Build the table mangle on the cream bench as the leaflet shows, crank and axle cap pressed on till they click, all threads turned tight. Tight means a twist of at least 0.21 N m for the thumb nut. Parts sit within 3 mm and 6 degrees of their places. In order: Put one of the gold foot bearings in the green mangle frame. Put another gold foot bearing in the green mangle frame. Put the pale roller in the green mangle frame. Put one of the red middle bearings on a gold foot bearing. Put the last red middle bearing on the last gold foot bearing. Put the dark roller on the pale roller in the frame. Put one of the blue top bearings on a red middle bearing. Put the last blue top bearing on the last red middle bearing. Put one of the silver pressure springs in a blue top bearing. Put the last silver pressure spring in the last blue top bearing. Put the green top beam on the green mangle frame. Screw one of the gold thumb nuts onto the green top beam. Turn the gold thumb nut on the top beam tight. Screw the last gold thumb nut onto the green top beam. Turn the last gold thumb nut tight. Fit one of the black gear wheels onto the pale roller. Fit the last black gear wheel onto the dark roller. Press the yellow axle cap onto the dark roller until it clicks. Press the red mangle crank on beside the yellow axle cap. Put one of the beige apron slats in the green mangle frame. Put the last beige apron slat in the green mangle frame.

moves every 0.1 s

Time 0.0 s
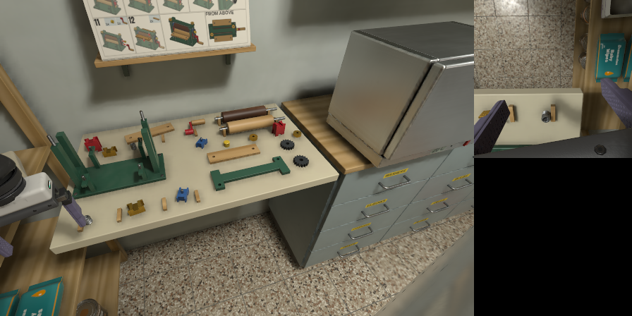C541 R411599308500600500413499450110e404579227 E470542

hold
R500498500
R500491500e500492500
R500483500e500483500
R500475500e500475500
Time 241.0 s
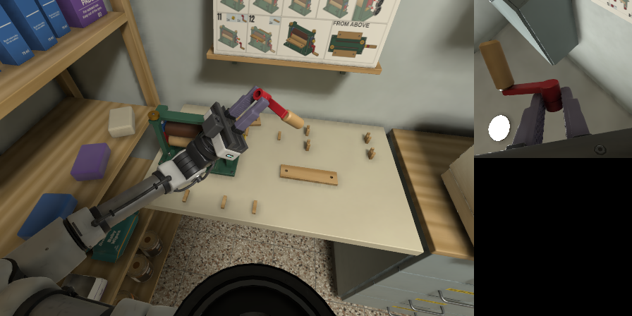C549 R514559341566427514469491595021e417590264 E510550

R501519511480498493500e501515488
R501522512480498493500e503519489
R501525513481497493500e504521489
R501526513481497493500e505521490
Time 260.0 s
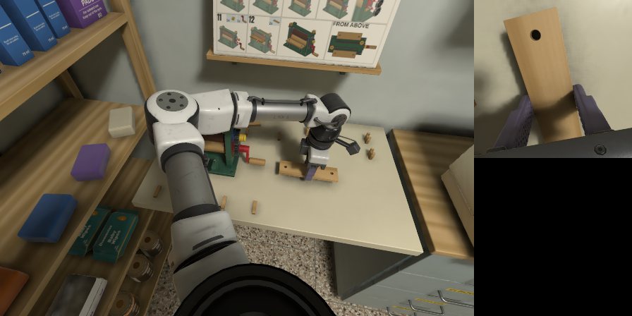C549 R556640358500600500481500402047e470566332 E510550

R452473482502500499500e452480473
R449474481502500499500
R448476481502500500500
R446479482502500500500
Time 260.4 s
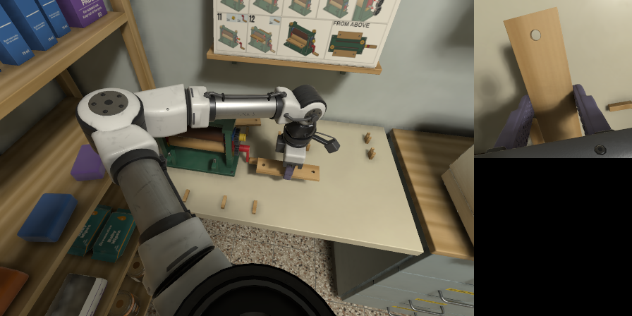C549 R536629350501600504481504402047e451558319 E510550

R444482487502500500500e454489455
R442485492502500500500e457491452
R441489497502500500500e461496451
R440492502e466499452
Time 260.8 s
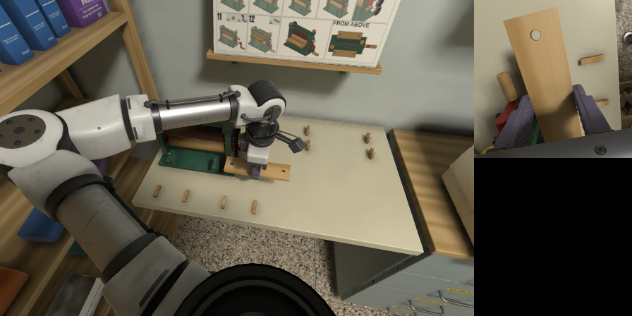C549 R513623347501600507481507402047e433555300 E510550

R441493508501500500500e471502455
R442493513502500500500e478502460
R443493519503500500500e483503466
R444494524503500500500e488504474
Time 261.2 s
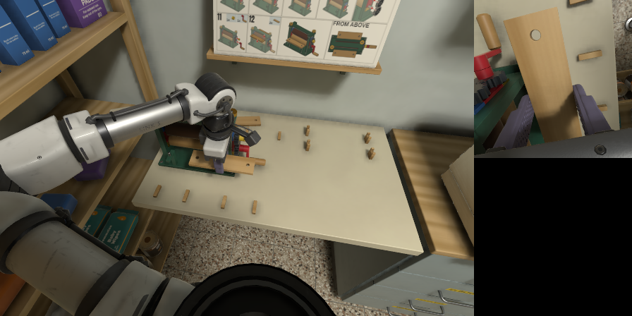C549 R490620352502599510481510402047e423556284 E510550

R446495527503500500500e491505480
R450499526503499500500e494507487
R465510519e496511494
R482520510501500500500e497513498
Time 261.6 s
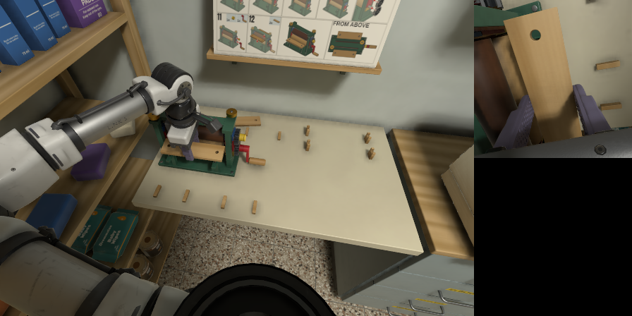C549 R470620362502599513482514403047e420559278 E510550

R495518503e499510501
R499507501e499503499
Re500499500
hold
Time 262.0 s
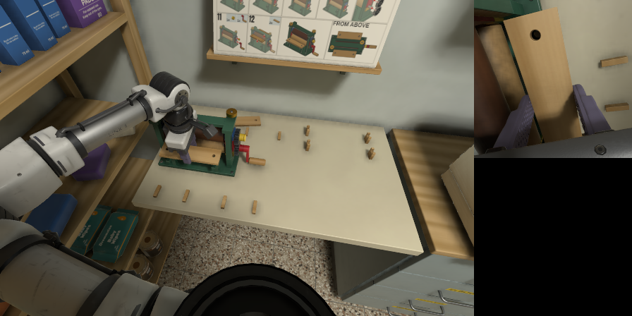C549 R469624363502599514481514403047e420562278 E510550

hold
R501504500
R501507500
R500510500
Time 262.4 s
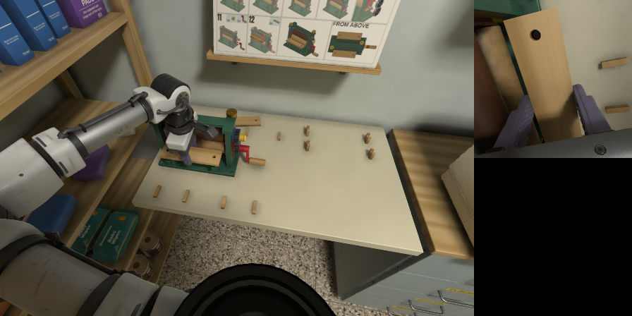C549 R469626363502599514481514403047e420562278 E510550

R500510500
R500507500
hold
R500500500500500500500
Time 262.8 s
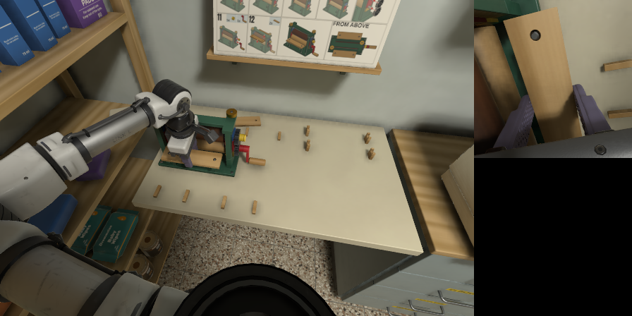C549 R469629363502599514482514403047e420564278 E510550

hold
hold
R500500500500500500510
R500500500500500500507
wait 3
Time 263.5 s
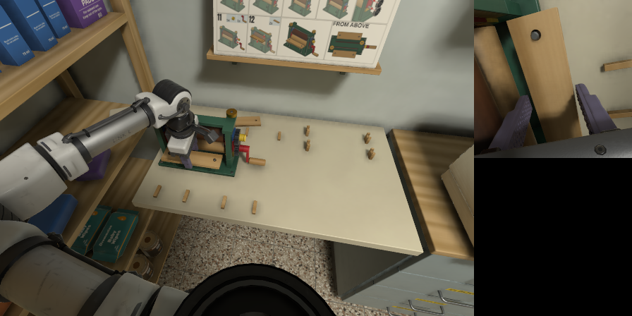C549 R469629363502599514482514403054e420564278 E510550

hold
R499494499
R499483498
R494469497e500483493
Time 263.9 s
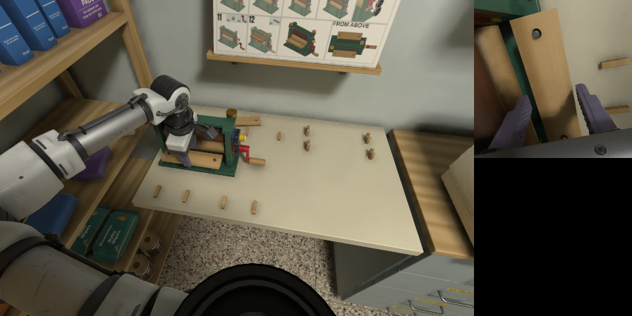C549 R469624362502599514481514403054e420563277 E510550

R487458498e500477489
R479451499500500500504
R474447500
R474446503499499499500
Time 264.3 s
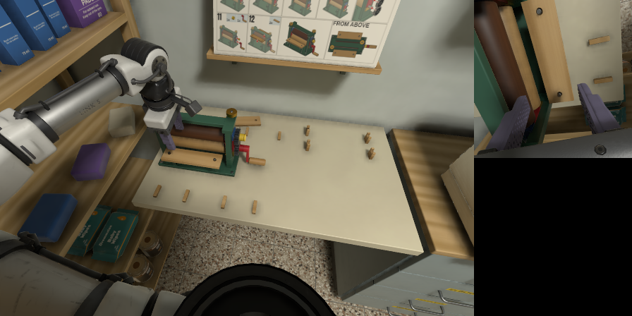C549 R460604362502599514481514403058e420554273 E510550

R476446507499499497500e505480499
R489452518498498493500e509482513
R505461531497496488500
R521476542495494484500
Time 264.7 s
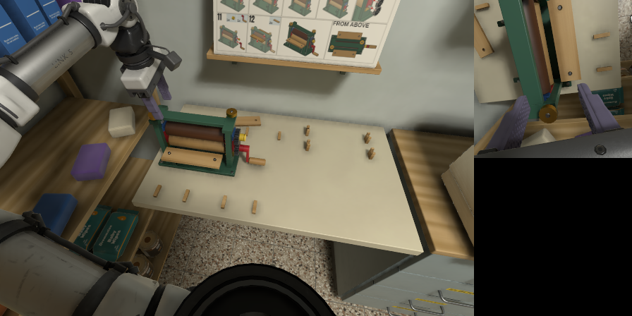C549 R458586371514598511487513402058e423548278 E510550

R531491547494493483500
R534508547495494484500
R532523544496495486500e520522543
R526536538497496489500e517525534
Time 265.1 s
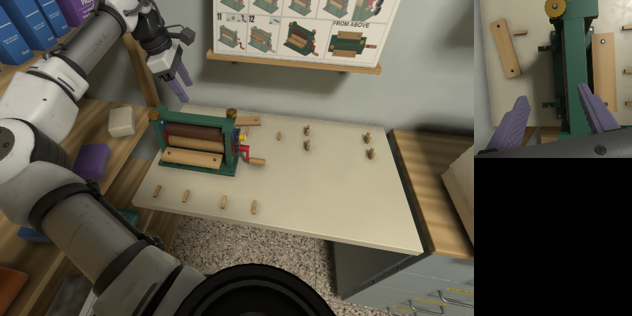C549 R471590389534594505497507400058e431554298 E510550

R521546532498497492500e514527527
R518552528498497494500e513532523
R516553526499498495500e514530522
R516553526499498496500e517530522
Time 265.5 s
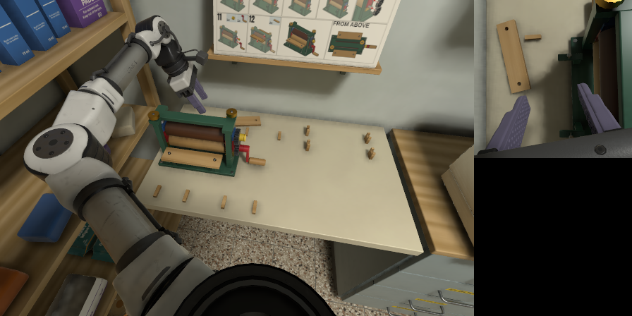C549 R478610400542591504501504400058e437566308 E510550

R516553525499498496500e519529522
R517552525498498495500e524528524
R517551526499498495500
R522545528499499496500
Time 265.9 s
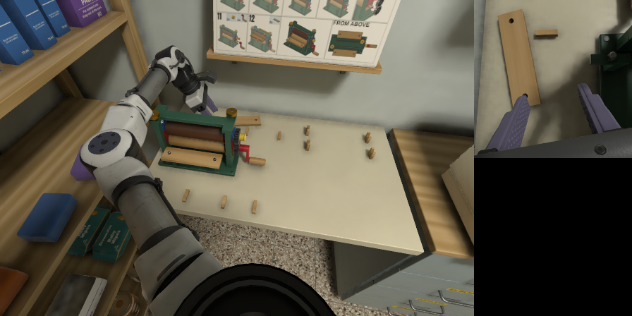C549 R485631411548587503503501400058e447577318 E510550

R528534530
R533520530500499499500
R533508528
R525501520
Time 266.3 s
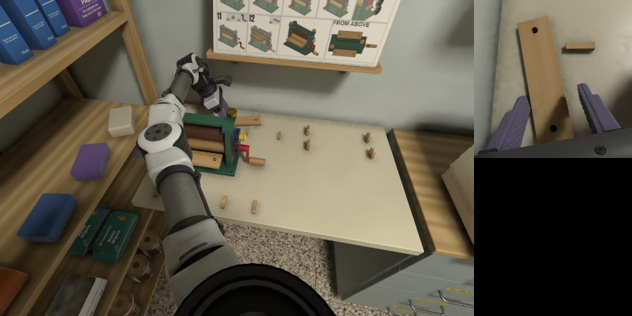C549 R498638422550587502504500400058e466583329 E510550

R513499510
R502499503500500500500
R499499501
hold
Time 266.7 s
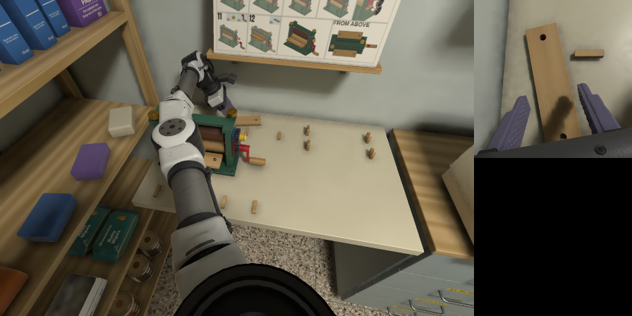C549 R500638424550587502504500400058e472582332 E510550

hold
R504508500
R508516500
R511519500
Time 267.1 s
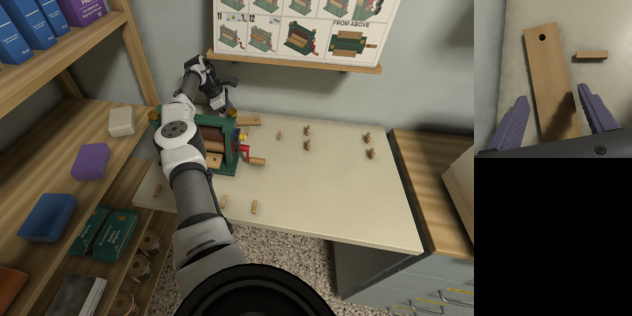C549 R502642424550587502504500400058e473584332 E510550

R509515501
R505509501
R502503500
hold
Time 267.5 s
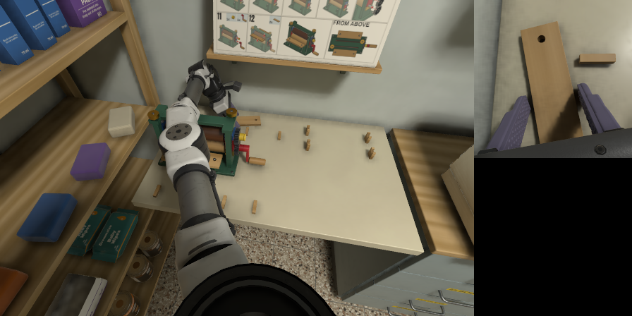C549 R504645424550587502504500400058e475586333 E510550

R500500500500500500460
R499500500500500500460
R500500500500500500460
hold
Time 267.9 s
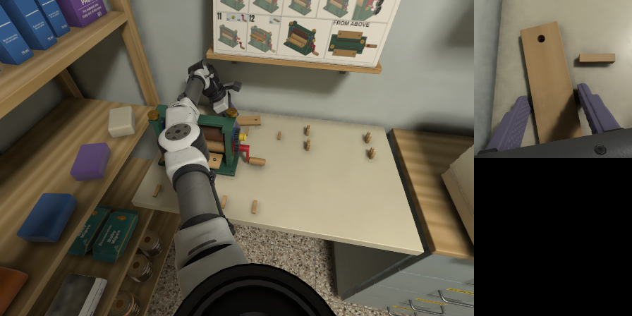C549 R504645424550587502504500400056e474586332 E510550

hold
R500500500500500500460
R500500500500500500490
R500500500500500500490
R500500500500500500490
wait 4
R496493500
R490486499
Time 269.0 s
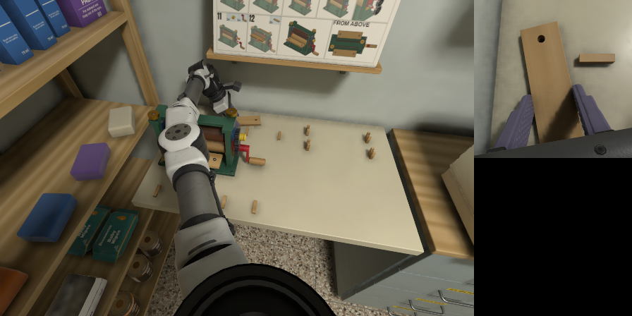C549 R503644424550587502504500400047e474585332 E510550

R482482494
R477484487e467491487
R470487479
R467486473499501500500
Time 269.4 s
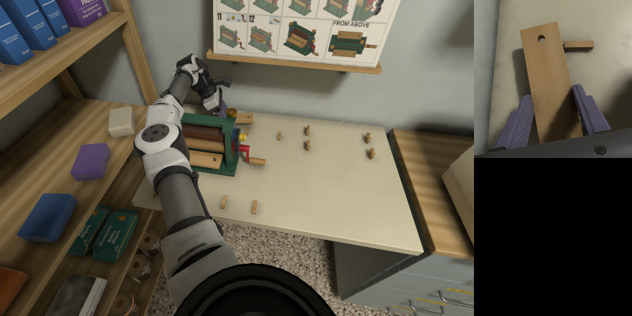C549 R494638419550587502504500400047e462582327 E510550

R473473471498503500500
R483458471497505500500
R486453467497505500500e470475479
R482458463497505500500
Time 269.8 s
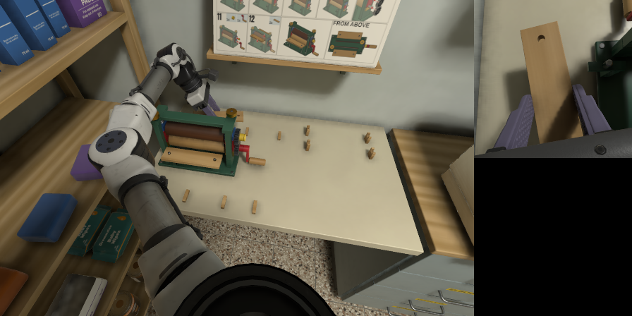C549 R485624407549587498499498400047e448576318 E510550

R477474464494508500500
R476490471492511499500
R481508482492512500500
R488517491494510500500
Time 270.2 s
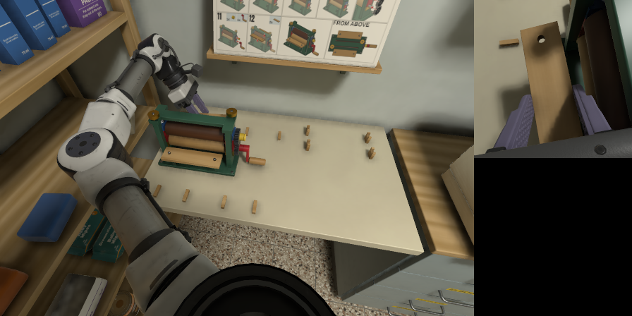C549 R476619395548586484487490401047e443573314 E510550

R495514497496506500500
R498506500
hold
hold
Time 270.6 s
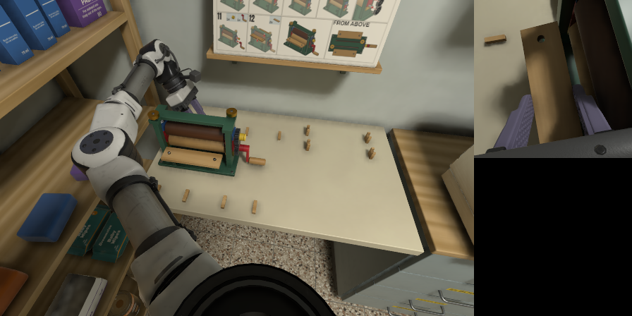C549 R475622395547586479481486403047e445575317 E510550

R500504501
R500508501500500501500
R500511500
R500510500
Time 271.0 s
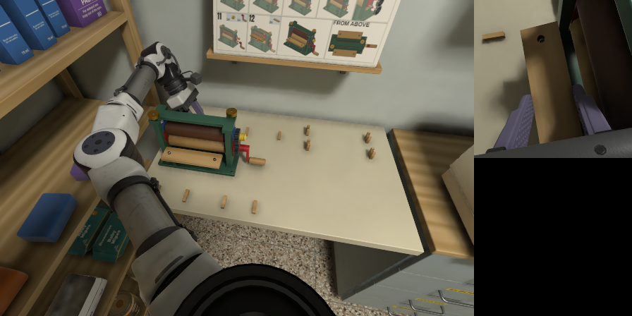C549 R475625395546586479482486403047e446576317 E510550

R500507500
hold
hold
hold
R500500500501500500510
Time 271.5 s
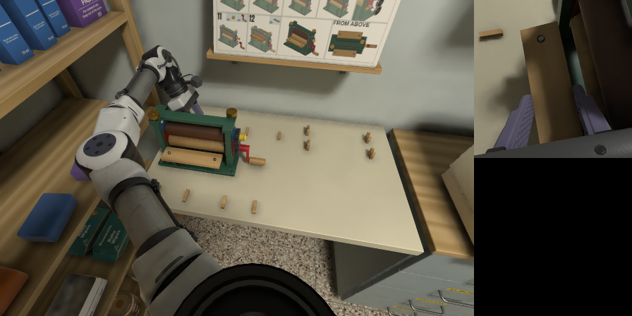C549 R475627395546586479482486403047e446577317 E510550

R500500500501500500507
hold
hold
hold
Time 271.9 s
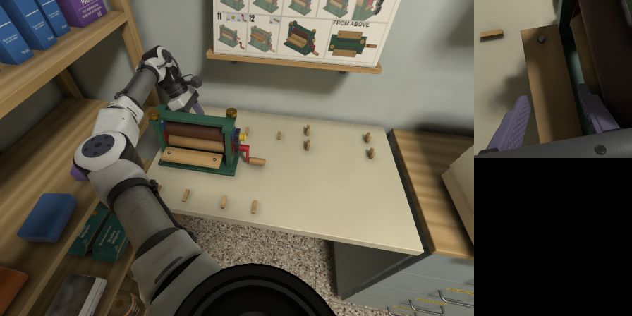C549 R475627395546586479482487403054e445577316 E510550

hold
R498496501
R493488503499500500500
R490478505
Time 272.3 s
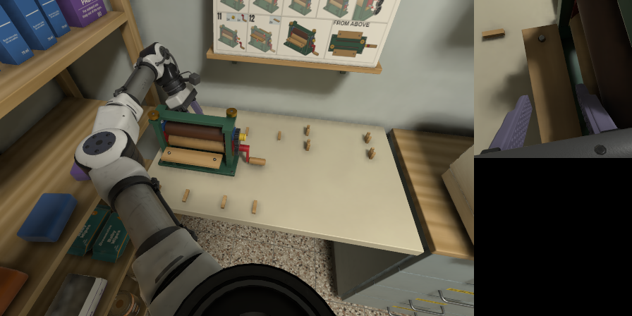C549 R473624396546586479482486403054e446576317 E510550

R489470505
R493461504e507476504
R500450501e505471502
R507443496e502470500
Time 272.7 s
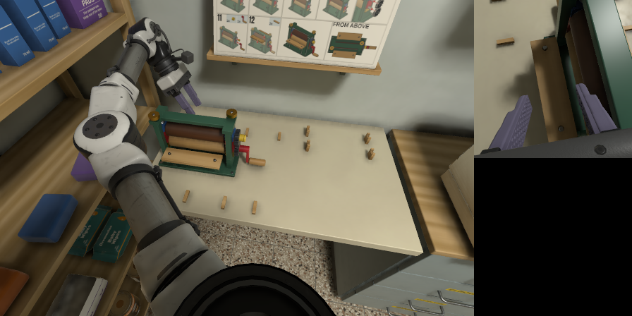C549 R471607397546586479482486403054e449568319 E510550

R511442491e498473494
R506444484e491474487
R498448475e483475481
R487455473e483476478
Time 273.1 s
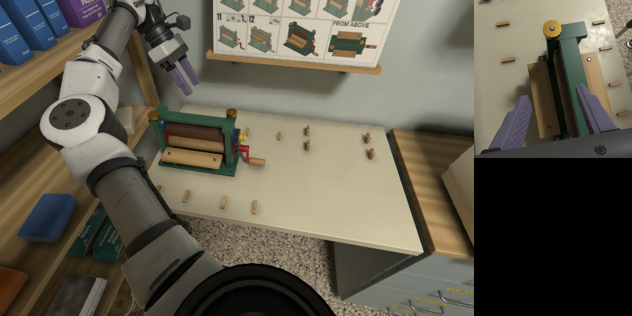C549 R472585389546586479482486403054e445557315 E510550

R480464480e491475484
R482476490e498483491
R490489496e500491497
hold
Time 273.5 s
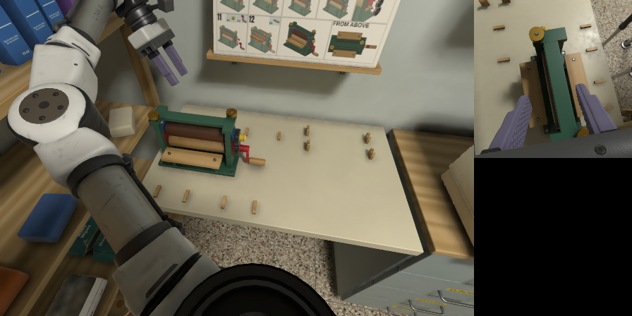C549 R467577385546586479482486403054e443550310 E510550

hold
hold
hold
hold
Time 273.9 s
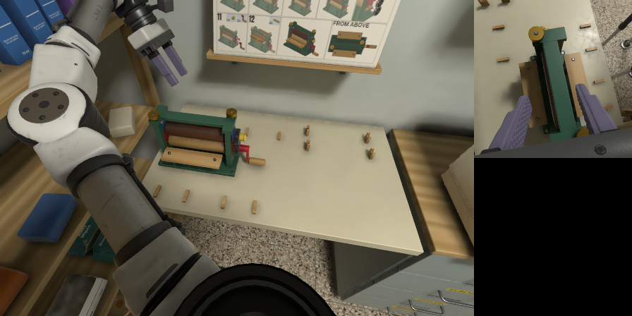C549 R467577385546586479482486403054e443550310 E510550

hold
hold
hold
hold
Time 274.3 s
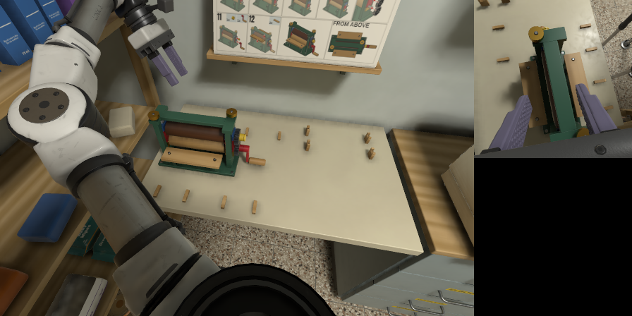C549 R467577385546586479482486403054e443550310 E510550

done
